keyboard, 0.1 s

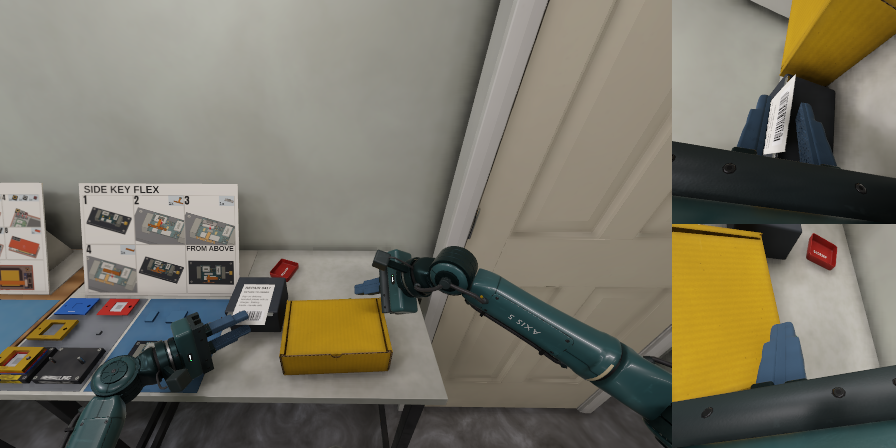R 54 434 396, -63 66 41, 0 -53 85, 0. L -196 490 353, 77 13 62, 0 98 -20, 26. Base. Camera 570, 0 56 83, 100 0 0

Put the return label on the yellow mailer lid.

L> x26
